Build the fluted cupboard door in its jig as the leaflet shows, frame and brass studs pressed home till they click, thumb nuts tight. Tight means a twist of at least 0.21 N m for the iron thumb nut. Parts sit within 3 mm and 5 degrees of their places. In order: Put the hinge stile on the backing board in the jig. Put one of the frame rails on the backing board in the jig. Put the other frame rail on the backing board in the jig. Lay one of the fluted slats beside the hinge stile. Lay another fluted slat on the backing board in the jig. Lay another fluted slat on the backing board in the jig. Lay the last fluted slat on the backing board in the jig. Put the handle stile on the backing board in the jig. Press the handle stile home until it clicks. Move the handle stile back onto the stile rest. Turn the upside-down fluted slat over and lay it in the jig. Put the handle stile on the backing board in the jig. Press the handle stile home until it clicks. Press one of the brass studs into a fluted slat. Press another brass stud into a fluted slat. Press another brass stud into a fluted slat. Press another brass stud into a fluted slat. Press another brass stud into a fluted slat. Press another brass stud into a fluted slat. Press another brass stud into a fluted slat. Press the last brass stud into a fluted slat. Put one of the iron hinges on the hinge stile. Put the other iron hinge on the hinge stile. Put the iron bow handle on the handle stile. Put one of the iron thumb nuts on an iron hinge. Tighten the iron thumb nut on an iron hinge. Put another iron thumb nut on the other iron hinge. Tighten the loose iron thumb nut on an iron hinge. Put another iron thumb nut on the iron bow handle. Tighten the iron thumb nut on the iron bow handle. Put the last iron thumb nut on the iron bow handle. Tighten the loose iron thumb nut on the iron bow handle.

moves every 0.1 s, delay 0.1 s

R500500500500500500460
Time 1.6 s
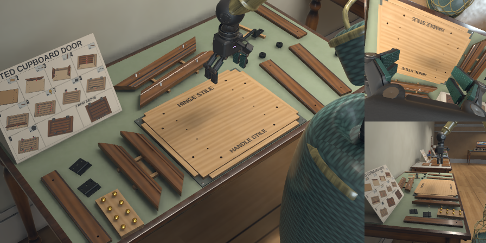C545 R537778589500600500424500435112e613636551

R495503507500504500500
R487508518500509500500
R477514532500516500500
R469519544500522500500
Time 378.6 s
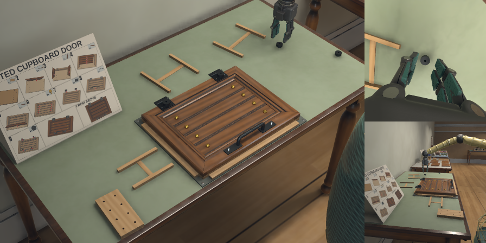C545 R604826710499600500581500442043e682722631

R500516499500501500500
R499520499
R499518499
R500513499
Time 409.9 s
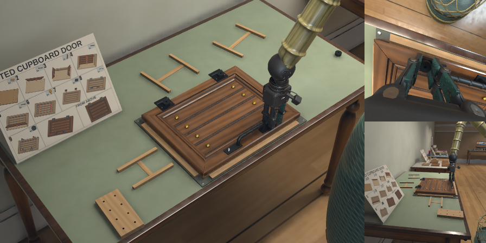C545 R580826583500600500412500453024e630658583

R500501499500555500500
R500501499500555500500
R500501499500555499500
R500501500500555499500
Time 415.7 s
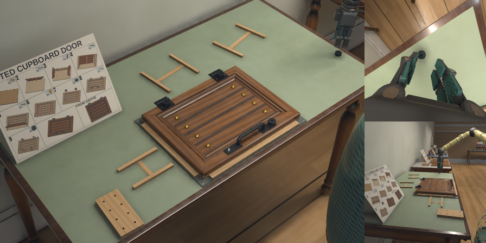C545 R662822695499600499488499401042e729703615

R501511503
R500508500
R499504499
R499503499
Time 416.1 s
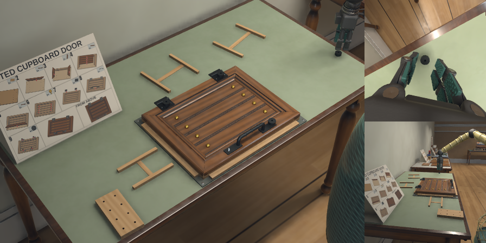C545 R663826696499600500490500400042e728705616

hold
hold
hold
hold
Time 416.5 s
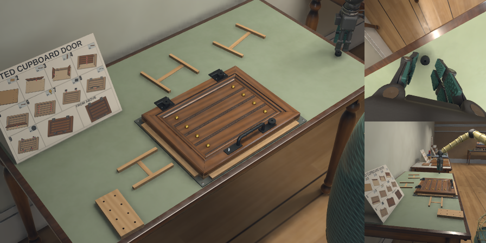C545 R663826696499600500490500400042e728705617

hold
R499508500
R499516500
R499519499
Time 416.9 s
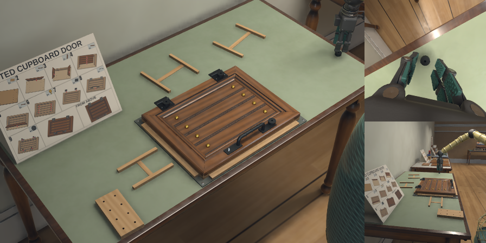C545 R663830696499600500490500400042e726706618

R499517499
R500512499
R499507500500500500471
R499503499
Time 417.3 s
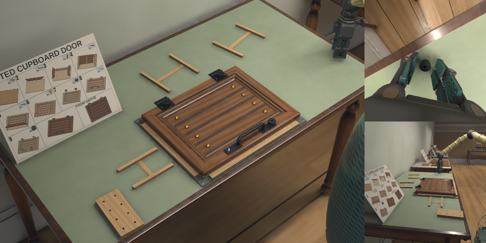C545 R663836696499600500490500401038e724709619

hold
hold
R500497499
R500486500e505496497
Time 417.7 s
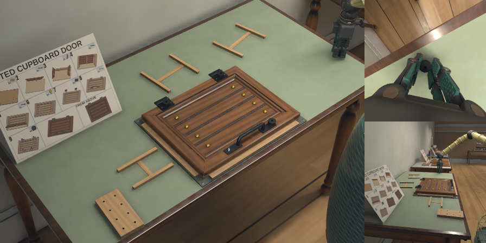C545 R663836696499600500490500401025e725709619

R499473499500499500500e509490493
R494456493500496500500e511482489
R488447485500491499500e512477486
R478451473500482499500e510477486
